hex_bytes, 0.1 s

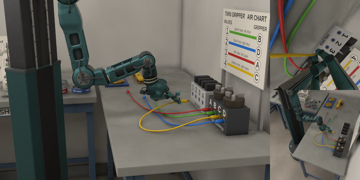R 173 465 1478, 73 61 33, 56 -80 24, 21, tips 0 35 135, 9 5 158, -9 5 158. Base. Camera 526, 0 27 96, 100 1 0

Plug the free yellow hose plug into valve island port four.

7E481684980176F873F60800800800800800800800800800800800800
